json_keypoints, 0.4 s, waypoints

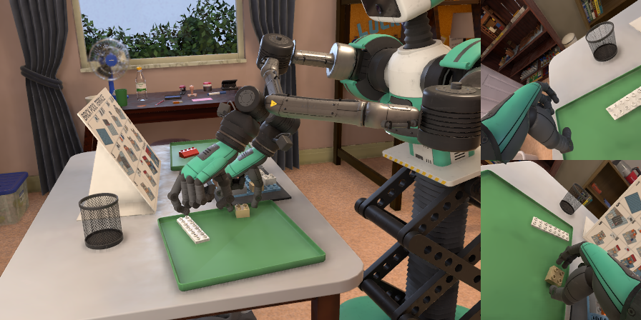R 558 18 35, 0 -1 -100, 99 -17 0, 43, tips 15 18 124, 24 76 125, 6 75 125, -10 40 66, -21 40 59. L 686 198 113, 0 0 -100, -99 -12 0, 34, tips 16 -12 113, 16 -79 112, 6 -43 74, -10 -40 66, -22 -39 60. Base. Camera 830 967 459, -26 -92 -30, -96 29 -4
{"right": {"points": [557.7, 19.3, 154.7, 526.9, 23.4, 34.6, 588.8, 12.9, 34.8], "thumb": [14.9, 17.6, 124.0], "index": [23.6, 75.7, 125.3], "middle": [5.9, 75.2, 125.2], "ring": [-9.5, 39.9, 66.2], "little": [-21.5, 39.5, 59.1]}, "left": {"points": [686.3, 198.0, 232.9, 659.3, 194.8, 112.9, 713.2, 201.3, 112.9], "thumb": [15.7, -12.1, 113.1], "index": [15.6, -79.4, 111.8], "middle": [5.8, -43.4, 74.0], "ring": [-9.6, -40.3, 66.0], "little": [-21.5, -39.3, 59.5]}, "base": [0.0, 0.0, 0.000]}

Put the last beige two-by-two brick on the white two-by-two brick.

{"right": {"points": [559.1, 19.8, 148.9, 533.9, 22.6, 29.1, 582.1, 14.5, 28.8], "thumb": [14.9, 23.3, 124.0], "index": [23.6, 66.9, 125.3], "middle": [5.9, 66.5, 125.2], "ring": [-9.5, 40.0, 66.3], "little": [-21.3, 39.5, 59.2]}, "left": {"points": [684.5, 208.4, 226.2, 665.6, 206.2, 106.2, 703.4, 210.7, 106.2], "thumb": [17.3, -22.2, 106.1], "index": [17.3, -68.8, 107.1], "middle": [5.8, -43.4, 73.9], "little": [-21.4, -39.3, 59.6]}, "base": [0.1, 0.1, 0.000]}
